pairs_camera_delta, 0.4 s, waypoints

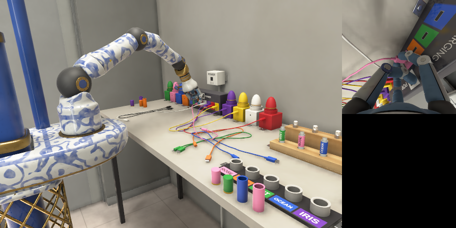R 149 -65 1389, 43 82 37, 81 -54 25, 20, tips 0 28 103, 12 -1 144, -14 1 144. Base. Camera 360, -7 -96 -26

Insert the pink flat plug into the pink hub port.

position x=+7 y=-1 z=+3 rotation rx=+0.1 ry=-0.1 rz=-0.2 grip=-15 thumb thumb_x=+0 thumb_y=+0 thumb_z=+0 index index_x=-18 index_y=+0 index_z=-9 middle middle_x=+19 middle_y=-1 middle_z=-9 | base forward=+0 left=+0 turn_left=+0.0
